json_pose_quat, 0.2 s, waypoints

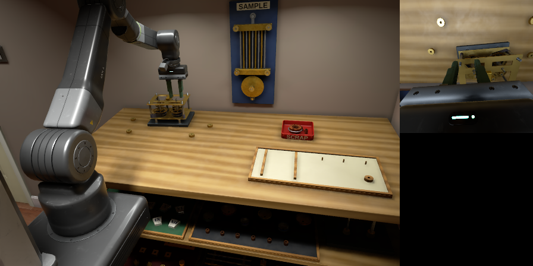R 711 -26 155, 1 0 -100, -7 100 0, 34. Base. Camera -381 -472 592, 84 27 -47, 27 -96 -8
{"arm": {"position": [0.711, -0.026, 0.155], "rotation": [0.003, -0.036, 0.999, -0.001], "gripper": 0.034}, "base": [0.000, 0.000, 0.000]}

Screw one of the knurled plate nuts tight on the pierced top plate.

{"arm": {"position": [0.669, -0.067, 0.136], "rotation": [-0.002, -0.035, 0.999, 0.001]}}
